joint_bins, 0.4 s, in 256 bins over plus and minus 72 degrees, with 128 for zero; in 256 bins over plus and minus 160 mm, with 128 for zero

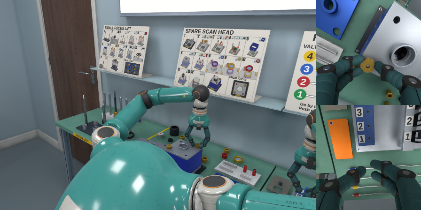R joints 121 119 -60 120 -62 106 -54, 367 -402 157, 1 0 -100, -1 -100 0, 7, tips 0 -13 146, 12 12 147, -12 12 147. L joints 132 48 -62 105 -72 104 -153, 441 23 132, 0 0 -100, -46 89 0, 17, tips 0 18 145, 12 -16 146, -12 -16 146. Torso joints 276. Base. Camera -383 -443 651, 72 61 -34, 65 -76 0

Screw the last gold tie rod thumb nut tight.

128 128 128 128 128 128 128 15 128 128 128 128 128 128 128 128 128 128 128 128 128 128 128 113 3 128 128 128 128 128 128 128 127 129 128 128 128 128
